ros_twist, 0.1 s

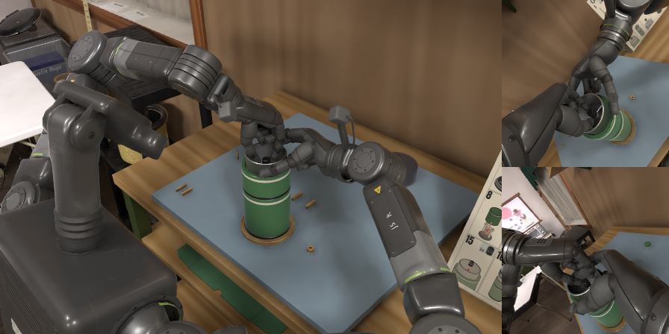R 443 -9 199, -58 72 -38, 78 62 -1, 86, tips 15 -3 124, 23 99 125, 6 98 125, -10 40 65, -22 39 59. L 446 8 191, 3 1 -100, -93 36 -2, 8, tips 15 -32 124, 15 -67 126, 6 -42 73, -10 -39 65, -22 -39 59. Base. Camera -84 -587 745, 52 62 -59, 74 -67 -6

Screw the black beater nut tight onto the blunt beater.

right_twist: {linear: {x: 0.000, y: 0.000, z: 0.000}, angular: {x: 0.00, y: 0.00, z: 0.00}}
right_gripper: {position: 0.082}
right_thumb: {thumb_x: 0.000, thumb_y: 0.000, thumb_z: 0.000}
right_index: {index_x: 0.000, index_y: 0.000, index_z: 0.000}
right_middle: {middle_x: 0.001, middle_y: -0.012, middle_z: -0.001}
right_ring: {ring_x: 0.000, ring_y: 0.000, ring_z: 0.000}
right_little: {little_x: 0.000, little_y: 0.000, little_z: 0.000}
left_twist: {linear: {x: 0.000, y: 0.000, z: 0.000}, angular: {x: 0.00, y: 0.00, z: 0.00}}
left_gripper: {position: 0.016}
left_thumb: {thumb_x: 0.000, thumb_y: 0.000, thumb_z: 0.000}
left_index: {index_x: 0.000, index_y: 0.000, index_z: 0.000}
left_middle: {middle_x: 0.000, middle_y: 0.000, middle_z: 0.000}
left_ring: {ring_x: 0.000, ring_y: 0.000, ring_z: 0.000}
left_little: {little_x: 0.000, little_y: 0.000, little_z: 0.000}
cmd_vel: {linear: {x: 0.000, y: 0.000}, angular: {z: 0.00}}
